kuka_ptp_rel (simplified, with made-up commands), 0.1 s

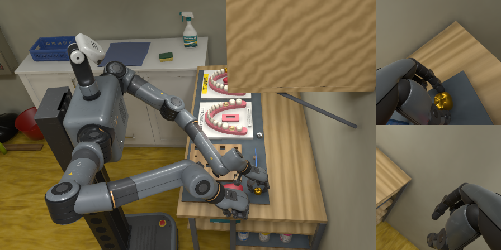R joints 85 114 -85 120 88 -50 30, 540 -430 329, 0 -1 -100, 100 -1 0, 13, tips 17 26 123, 25 66 125, 6 44 75, -13 40 67. L joints 66 -4 -79 40 30 -55 77, 673 -134 27, 1 0 -100, -100 -1 -1, 18, tips 17 -22 124, 26 -69 125, 6 -44 74, -13 -40 67. Torso joints 769. Camera 473 -1008 1270, -6 73 -69, 100 -1 -9

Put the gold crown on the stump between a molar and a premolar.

R: PTP_REL {A1 -0.02, A2 0.02, A3 -0.03, A4 -0.05, A5 0.06, A6 0.05, A7 -0.09}
R: GRIP(13.0)
L: PTP_REL {A1 0.10, A2 -0.28, A3 0.00, A4 -0.44, A5 0.11, A6 0.11, A7 -0.11}
L: GRIP(11.5)
L: SET_thumb({thumb_x 0.0, thumb_y -2.4, thumb_z 0.1})
L: SET_index({index_x -0.2, index_y 2.0, index_z 0.0})
